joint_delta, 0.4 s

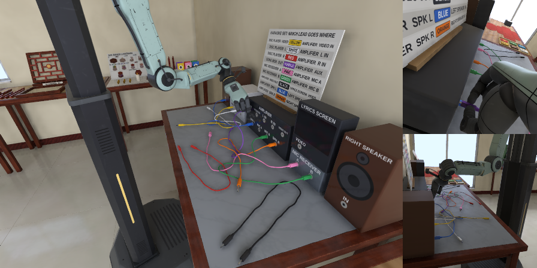R joints -4 7 88 -40 -97 119, 543 -114 897, 28 -11 -95, -39 -92 0, 0, tips 22 42 129, 25 66 132, 8 55 75, -14 52 67. Torso joints 803. Base. Camera -145 -803 1310, 45 75 -49, 84 -54 -6

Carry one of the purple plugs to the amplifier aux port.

R500500499501501500511t500491501i499511499m500499506r500498506 B500500500
